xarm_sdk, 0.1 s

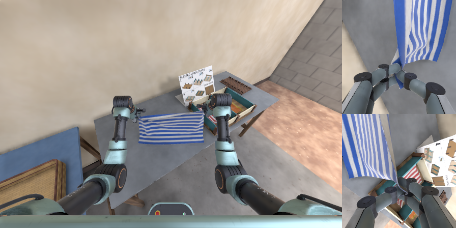R 647 -223 266, 53 2 -85, 85 -1 53, 0, tips 0 1 142, 12 3 148, -12 -1 146. L 632 226 226, 41 -1 -91, -91 1 -41, 0, tips 0 4 143, 12 -6 144, -12 -6 146. Base. Head 0 48. Camera 131 0 811, 67 0 -74, 0 -100 0
right.set_servo_cartesian([646.7, -223.5, 266.1, 147.9, -1.0, 90.3])
right.set_gripper_position(0)
right.move_thumb(0.0, 1.1, 142.2)
right.move_index(11.5, 3.5, 147.5)
right.move_middle(-11.5, -1.5, 145.5)
left.set_servo_cartesian([631.6, 226.1, 226.4, -156.0, -0.3, -90.7])
left.set_gripper_position(0)
left.move_thumb(0.0, 4.3, 142.7)
left.move_index(11.5, -5.8, 144.4)
left.move_middle(-11.5, -6.4, 145.6)
base.move(0.0, 0.0, 0.0)
head.move(0.0, 48.0)

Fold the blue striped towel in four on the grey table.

right.set_servo_cartesian([654.6, -227.0, 261.4, 147.8, -0.9, 90.2])
right.move_thumb(0.0, 22.1, 126.8)
right.move_index(11.5, -21.8, 132.3)
right.move_middle(-11.5, -19.6, 133.8)
left.set_servo_cartesian([639.6, 227.1, 222.2, -155.7, -0.3, -90.5])
left.move_thumb(0.0, -17.8, 128.7)
left.move_index(11.5, 11.2, 135.1)
left.move_middle(-11.5, 14.2, 134.7)
base.move(0.1, -0.2, 0.0)
